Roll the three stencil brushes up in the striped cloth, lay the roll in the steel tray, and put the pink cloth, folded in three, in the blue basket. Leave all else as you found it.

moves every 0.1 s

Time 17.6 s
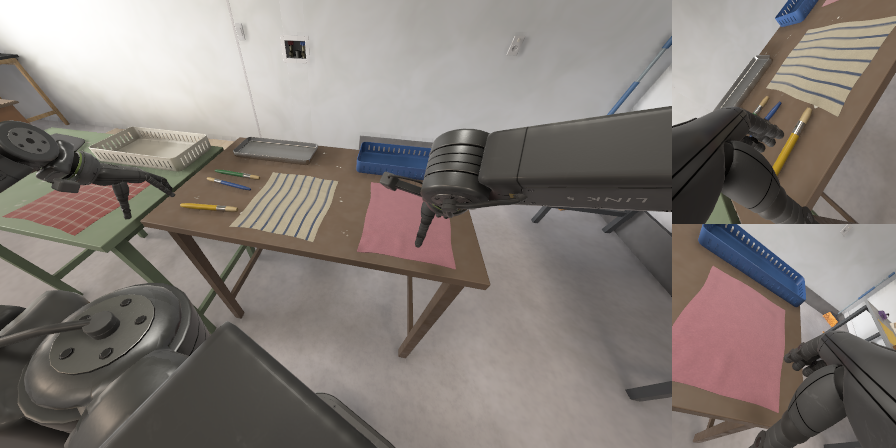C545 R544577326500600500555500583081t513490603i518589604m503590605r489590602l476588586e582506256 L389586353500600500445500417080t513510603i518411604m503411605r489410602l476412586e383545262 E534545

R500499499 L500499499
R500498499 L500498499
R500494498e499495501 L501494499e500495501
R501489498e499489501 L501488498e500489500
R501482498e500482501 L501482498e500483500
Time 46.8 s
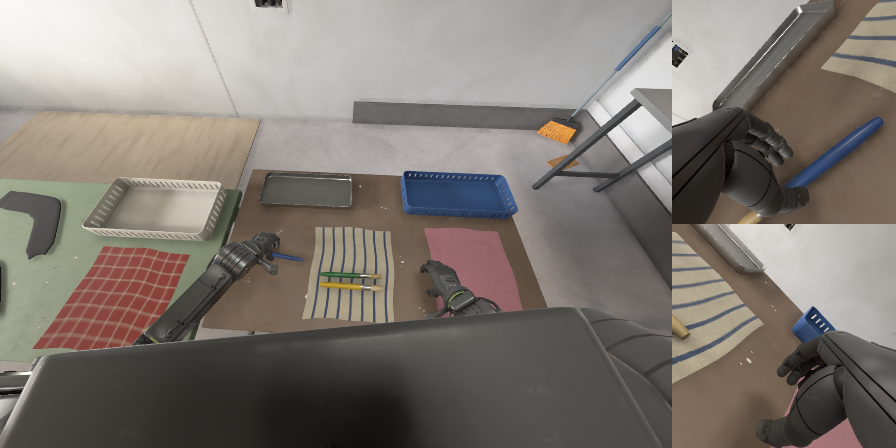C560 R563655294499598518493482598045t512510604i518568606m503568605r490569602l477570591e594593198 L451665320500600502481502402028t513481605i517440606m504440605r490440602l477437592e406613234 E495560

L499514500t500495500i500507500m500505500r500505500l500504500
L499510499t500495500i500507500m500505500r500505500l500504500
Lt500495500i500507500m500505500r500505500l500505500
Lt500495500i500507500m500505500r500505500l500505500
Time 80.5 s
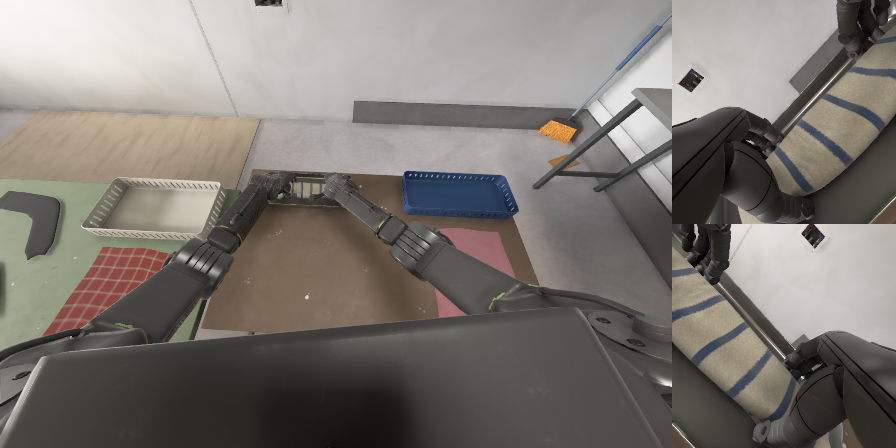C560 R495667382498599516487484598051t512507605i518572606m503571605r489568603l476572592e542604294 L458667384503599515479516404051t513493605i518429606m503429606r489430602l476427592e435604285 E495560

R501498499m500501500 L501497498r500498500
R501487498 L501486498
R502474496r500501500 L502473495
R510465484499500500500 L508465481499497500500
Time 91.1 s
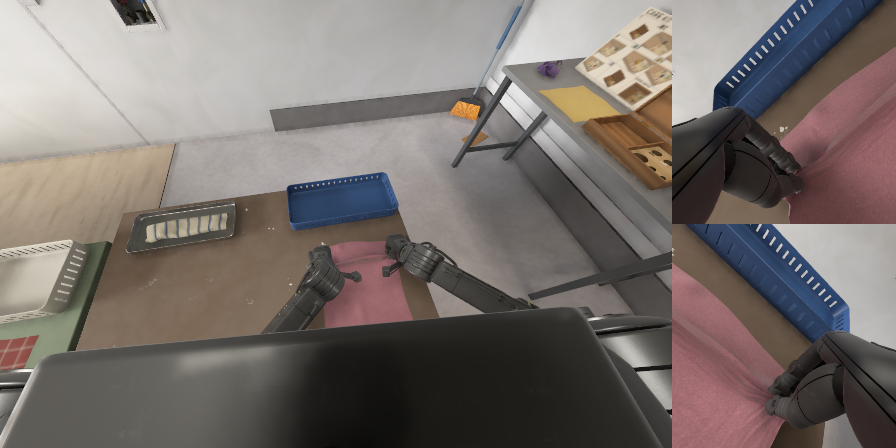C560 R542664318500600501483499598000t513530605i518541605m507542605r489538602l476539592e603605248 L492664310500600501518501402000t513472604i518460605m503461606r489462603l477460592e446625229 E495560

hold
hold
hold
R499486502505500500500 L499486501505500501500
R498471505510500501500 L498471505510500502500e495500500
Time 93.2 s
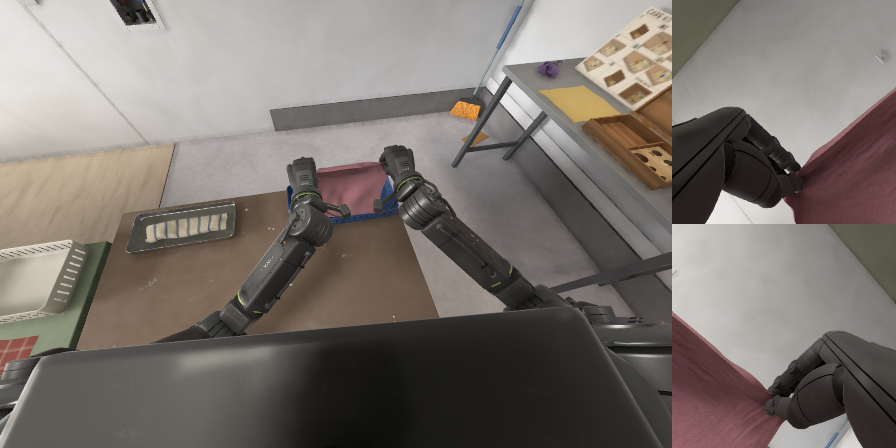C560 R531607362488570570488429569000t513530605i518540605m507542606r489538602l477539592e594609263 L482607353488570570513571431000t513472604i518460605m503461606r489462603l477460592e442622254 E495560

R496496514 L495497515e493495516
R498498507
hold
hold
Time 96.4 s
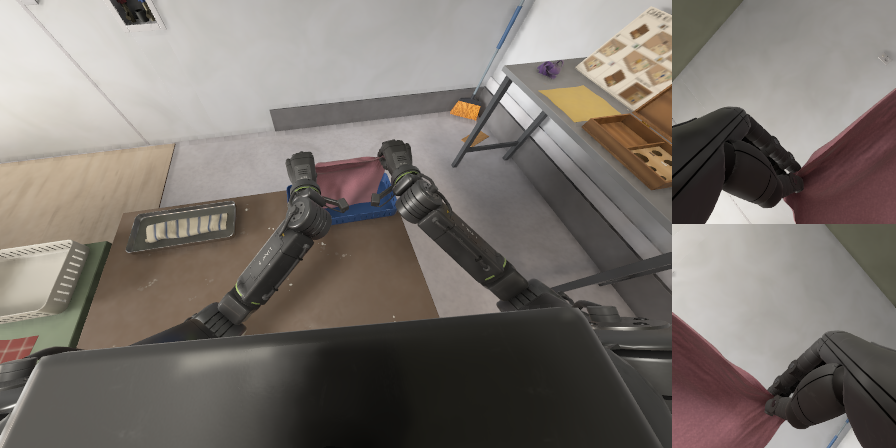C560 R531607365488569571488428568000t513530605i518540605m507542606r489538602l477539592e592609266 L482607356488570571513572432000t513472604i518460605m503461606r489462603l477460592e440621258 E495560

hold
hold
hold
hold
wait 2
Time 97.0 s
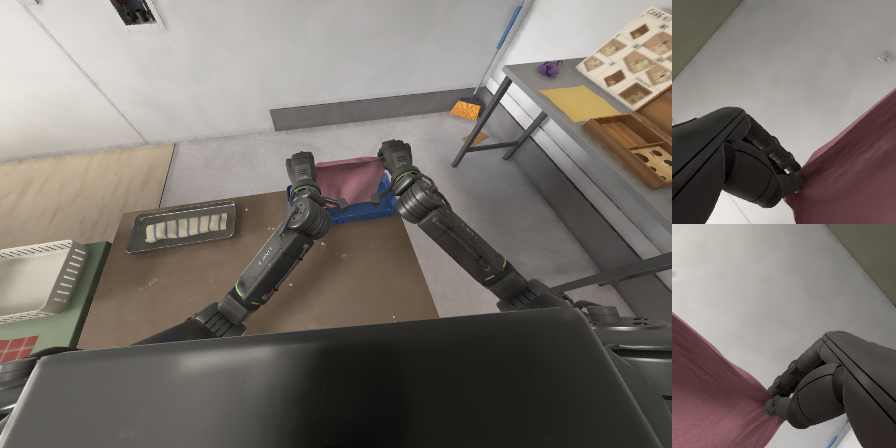C560 R531607365488570571488428568000t513530605i518540605m507542606r489538602l477539592e592609266 L482607356488570571513572432000t513472604i518460605m503461606r489462603l477460592e440621258 E495560

hold
hold
R499512501499500500500 L499512500499500500500e495499501
R499526504498500500500 L499525503498500500500e488497505
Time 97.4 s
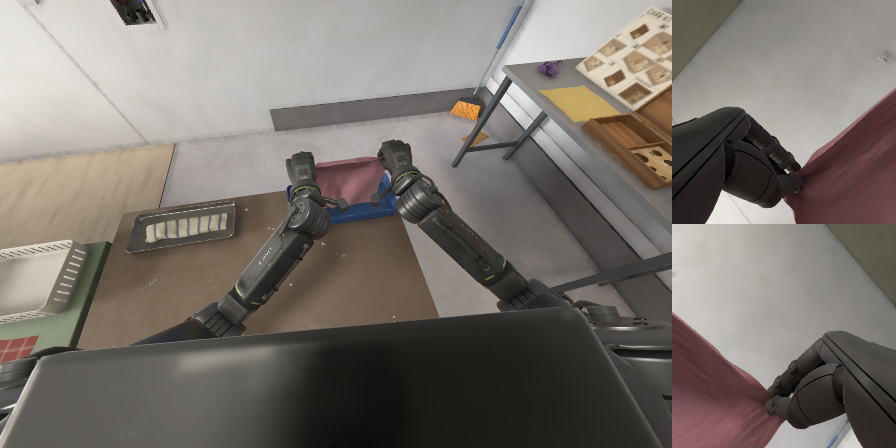C560 R531607365488570571488428569000t513530605i518540605m507542606r489538602l477539592e592609266 L482608356488570571513572431000t513472604i518460605m503461606r489462603l477460592e440621258 E495560

R498537511495500499500 L497536511495500499500e488496508
R496539519494500499500 L495540519494500499500e494495511
R495539526493500498500 L494540526493500499500
R494538529493500499500 L493539530493500499500
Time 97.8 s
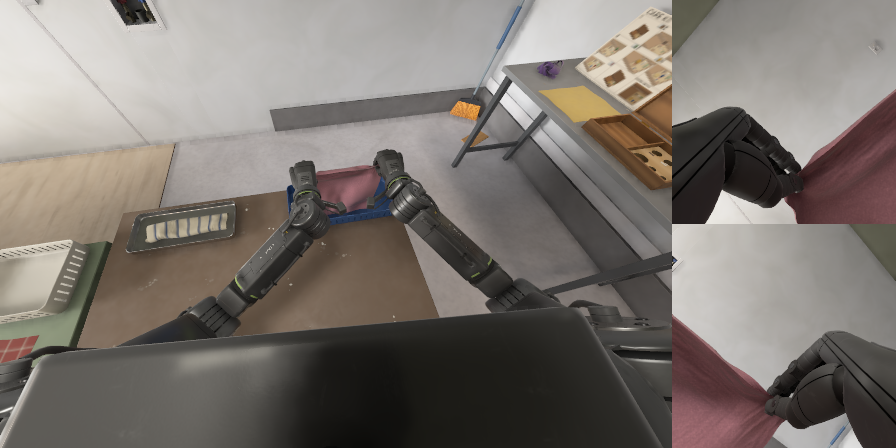C560 R530621371489574566487433573000t513530605i518540605m507542606r489538602l477539592e588611268 L481621362488574566513567427000t513472604i518460605m503461606r489462603l477460592e437620261 E495560

R494537531493500499500e481499525 L493537532493500499500
R494536532493500499500 L493536532493500498500
R494536532493500498500 L493536532493500498500
R494536532493500498500 L493537532493500498500
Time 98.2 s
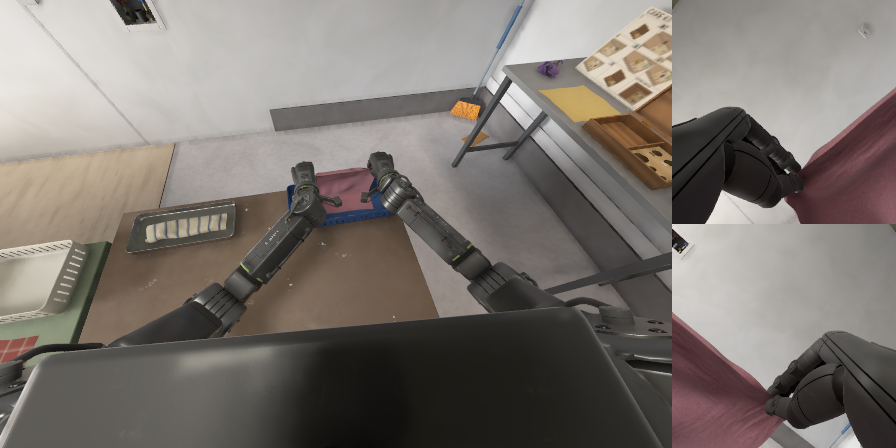C560 R528635382490580559486440579000t513530605i518541605m507542606r489538602l477539592e580611276 L478635373489580560514561422000t513472604i518460605m503461606r489462603l477460592e440617268 E495560

R494536532493500499500 L494537532493500499500
R494536529493500499500 L494536529492500499500
R497532512489500498500 L497532512488501498500
R501528492484500497500 L501528492484501497500
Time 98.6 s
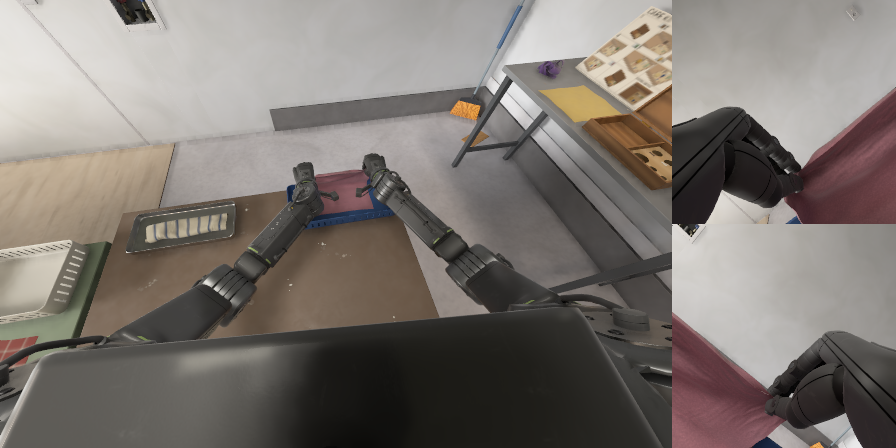C560 R526648391491585552485448584000t513530605i518541605m507542606r489538602l477539592e571609285 L477648382491585551515552416000t513472604i518460605m503461606r489462603l477460592e445613275 E495560

R505523476480500496500 L504523475481500496500e497502497
R506520468479500496500 L506520468480500496500
R506519468481500496500 L506519468481500497500
R505520471483500497500 L505519472483500497500
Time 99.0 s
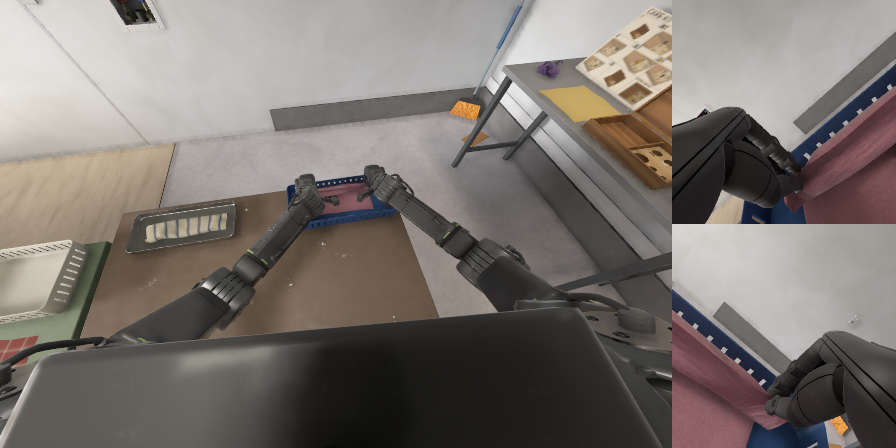C560 R528656382495595531484469594000t513530605i518541605m507542606r489538602l477539592e577606286 L479656373495595531517531406000t513471604i518460605m503461606r489462603l477460592e444614273 E495560

R504520475486500497500 L504519476486500497500
R503519478487500498500e506495502 L503519479487500497500
R503518480488500498500 L502518480489501498500
R503515483490500498500 L502516483490500499500
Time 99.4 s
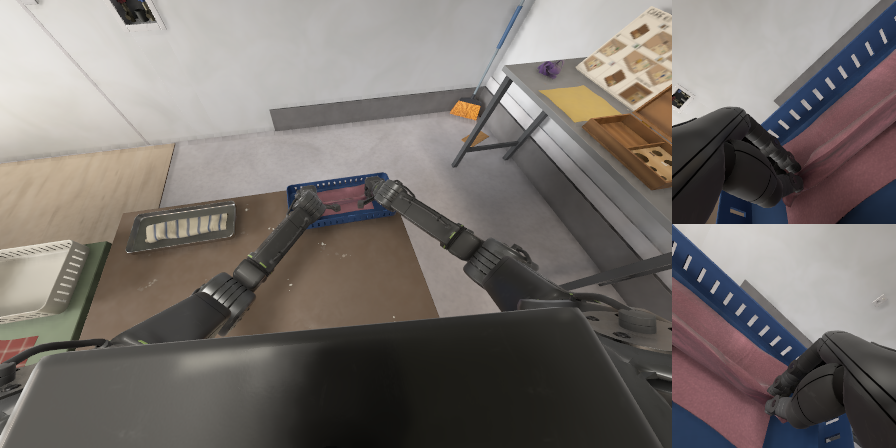C560 R529663373497599515483485597000t513530605i518541605m507542606r489538602l477539592e580605286 L480663365498599515518515403000t513471604i518460605m503461606r489462603l477460592e444615271 E495560

R502510488493499498500 L501511488493500499500
hold
hold
hold
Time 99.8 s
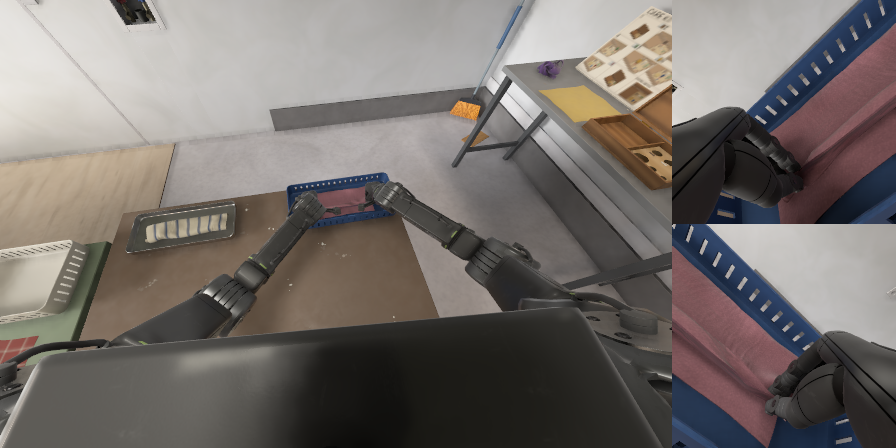C560 R530666370499600509482491598000t513530605i518541605m507542606r489538602l477539592e580605286 L481666362499600509518509402000t513471604i518460605m503461606r489462603l477460592e445616271 E495560

hold
R500499498498500500500t504531485i498484492m497491495r500502500l500502500 L500499498498500500500t503470486i497516492m501508495r500498500l499498500
R500499497496500500500t502516494i499497498m497500498r500507500l498509501 L500499497497500499500t501485494i499501499m501497498r500493500l498491501
R500499496t501497499i500512501m498512500r500514501l499517501 L500499496497500499500t500502499i500488500m499486499r499486500l498481501
R500498495t501490500i500516501m500513500r500521501l500515500 L500498495t499509500i500483500m499486500r500481500l500482500
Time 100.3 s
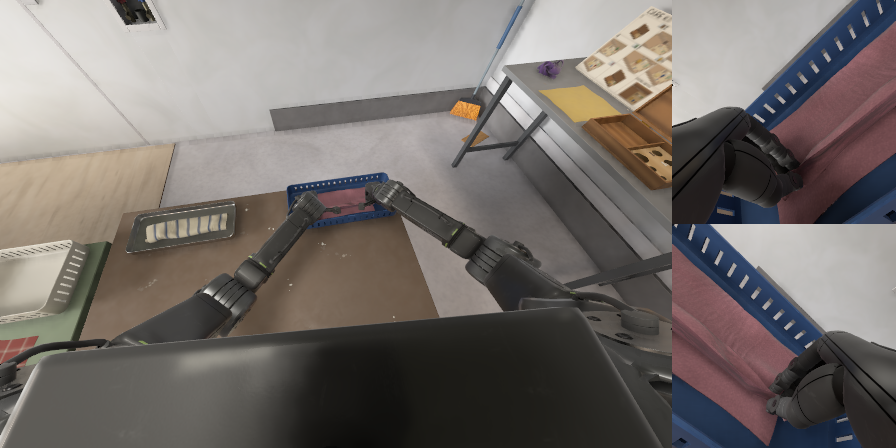C560 R530666370499600506482494598002t512531604i518545606m503546605r489545603l475548593e580604287 L481666361499600506518506402002t513469603i518455606m505454605r489455602l475451593e445616271 E495560

R500497493t500487500i500518500m500515500r500514500l502512499 L500497493t499513501i499484499m498486499
R501495491t500491501i500509499m500508500r500507499 L501495491t499509501i499490500m499492500
R501493490i500502499m500503500l501504500 L501493490t500503500i500497500l501498499
R502491489 L501491489
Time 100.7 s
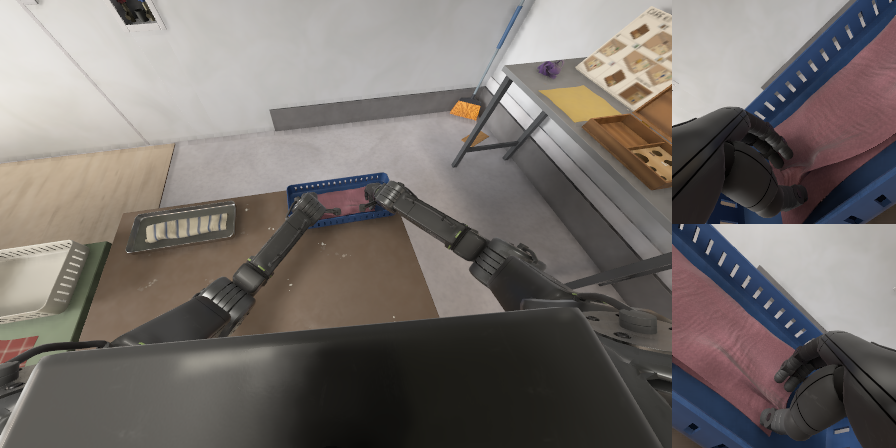C560 R530665367499600505482495598027t513519605i518559605m503559605r489559602l477560592e582604285 L481665358500600505518505402027t512481604i517440605m503441605r489441602l476440592e444617269 E495560

R501489490t500501500l500501500 L501489491i500501500
R500489493t500501500 L501488493
R499492500 L500492500
R498497506 L498497506
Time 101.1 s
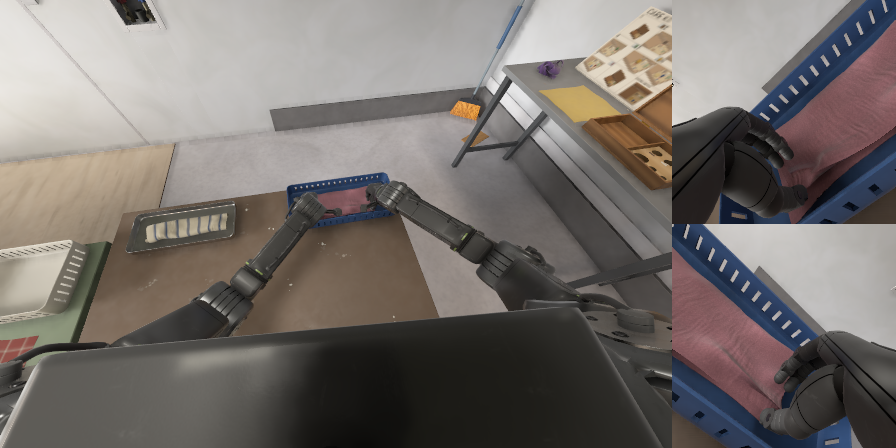C560 R531662365499600505482495598026t513520605i518559605m503559605r489559602l477561592e585604284 L481662356500600505518505402026t513480604i517441605m503441605r489441602l477439591e443617268 E495560

R497504510 L497505510
R498511511 L497511510
R498514508 L498514508
R499514504 L499514504
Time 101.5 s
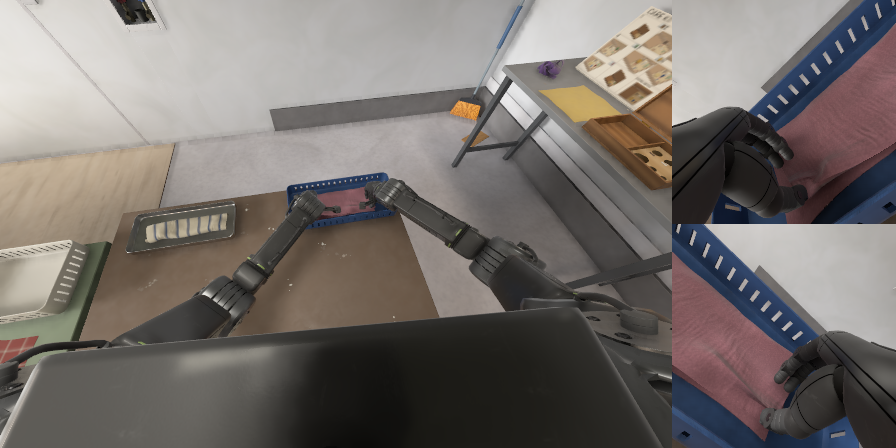C560 R530665369499600505482495598026t513520605i518559605m503559605r489559602l477561592e581604286 L481665360500600505518505402026t513480604i517441605m503441605r489441602l477439591e445616270 E495560

R499510501 L499510501
hold
Lr500502500l500502500
Lt500494500i500503500m500502500r500505500l500505500
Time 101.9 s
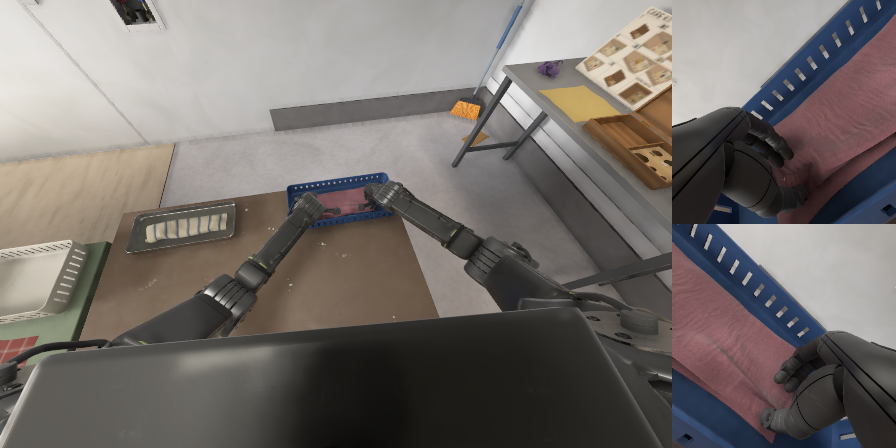C560 R530667369499600505482495598026t513520605i518559605m503559605r489559602l477561592e580605287 L481667361500600505518505402026t513480604i517441605m503441605r489441602l477439591e445616271 E495560

Lt501489498i500505499m500503499r500505500
Lt501487497i500507499m500504499r500504500l500504500
R500496499t500497500i500503500m500503500r500503500l500503500 L500496499t501492498i500504499
R500483498502500500500t500491500i500509500m500509500r500509500l500508500 L500484498502500501500t500504501i500496501m500496501r500495501l500496502e494499501
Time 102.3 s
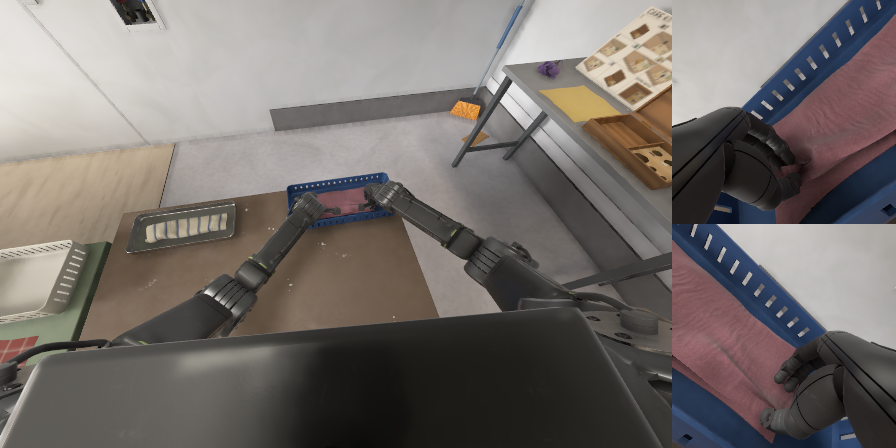C560 R530667369499600505482495598027t513520605i518559605m503559605r489560602l477562592e580605286 L481667361500600505518505402009t514468602i517448604m503445604r489446602l477445591e445616270 E495560

R501467496504500500500t500486500i500514500m500514500r500514500l500513500 L500468496504500501500t499520503i500484502m500486501r500486501l500487502
R504451490506501501500t500486500i500513500m500514500r500513500l501510500 L499451489506500501500t499527502i500478501m500481501r500482500l500480499
R509443481508500501500 L497442479508501501500t499522501m500485500l500487498
R520448465512498502500m500504500r500504500l500504499e549487471 L492448460512503502500r500490499l501493498
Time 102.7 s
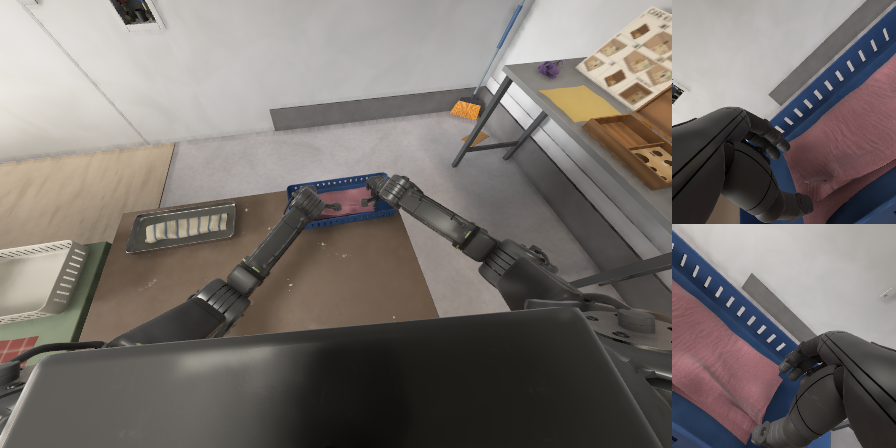C560 R531653367498599512483488598057t513505605i518574605m503575605r489575602l477575592e587603283 L480653358498599511517512402052t513492605i517427606m503427605r489429603l477426592e441617267 E495560

R529460450515496503500 L489460443516504502500l500497499
R535472441516494504500 L487472432516505502500l500499500
R535478440515494504500 L486479432515505502500e460505440
R529484450512495503500 L488485443512505502500l500499500
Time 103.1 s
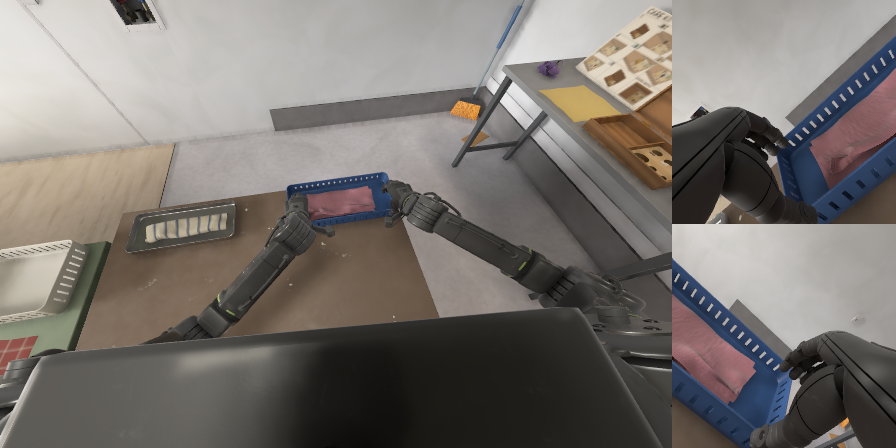C560 R542641350493595529478470593060t513503605i518575605m503576605r489576603l477577591e607596266 L476641338497595530512530405060t512497605i517425605m503424605r489424602l477424591e428621249 E495560

R521489463508496502500 L491490458509503501500
R511495479 L494495476505502501500
R505498491502499500500 L497498489
hold
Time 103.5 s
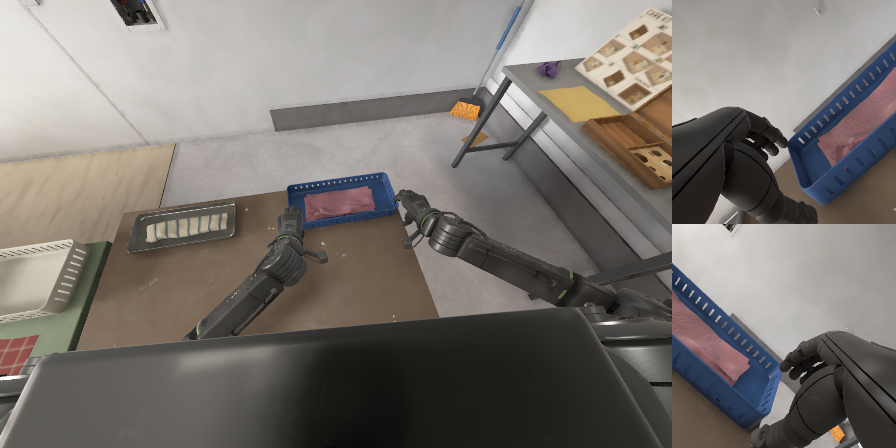C560 R548638341491593536476463590060t513503605i518575605m503576605r489576603l477577591e614591257 L474638328497593538508538408060t512497605i517425605m503424605r489424602l477423591e422621239 E495560

hold
hold
hold
hold
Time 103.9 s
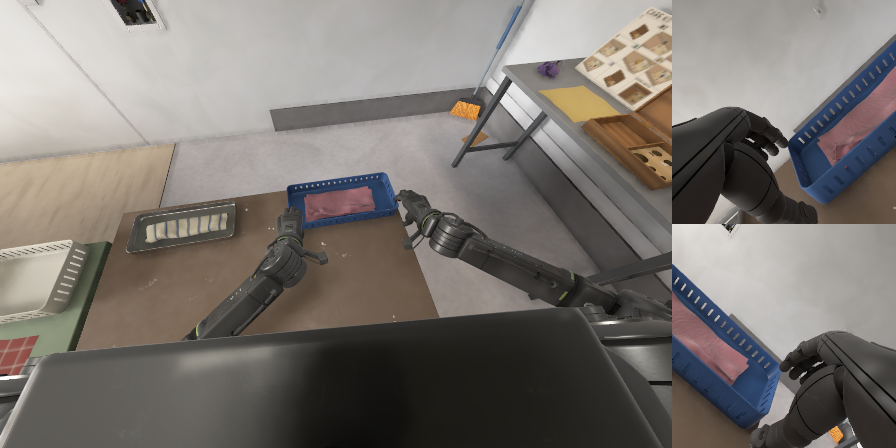C560 R548638341491593536476462590060t513503605i518575605m503576605r489576603l477577591e614590257 L474638328497593538508538408060t512497605i517425605m503424605r489424602l477423591e422621239 E495560

R499499498
hold
hold
hold
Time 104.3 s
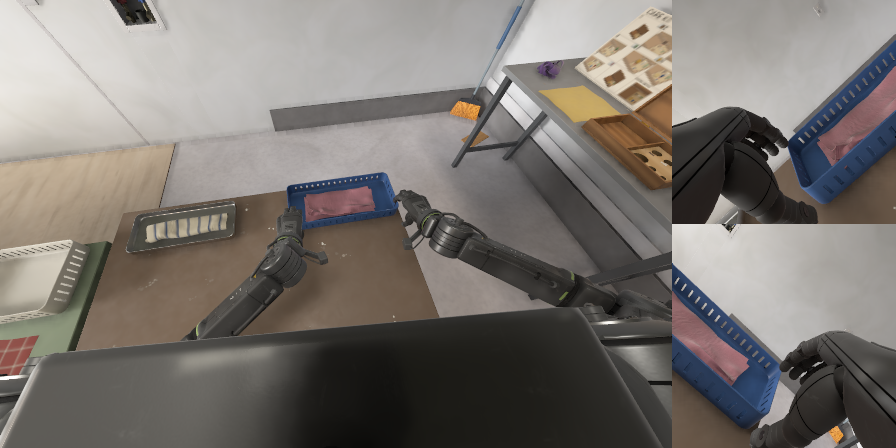C560 R548638341491593536476462590060t513503605i518575605m503576605r489576603l477577591e615590257 L474638328497593538508538408060t512497605i517425605m503424605r489424602l477423591e422621239 E495560

hold
hold
hold
hold
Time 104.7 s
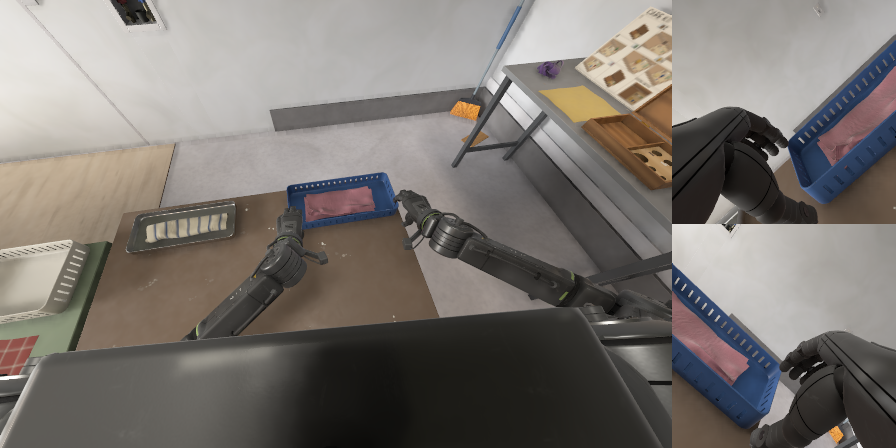C560 R548638341491593536476462590060t513503605i518575605m503576605r489576603l477577591e615590257 L474638328497593538508538408060t512497605i517425605m503424605r489424602l477423591e422621239 E495560

done
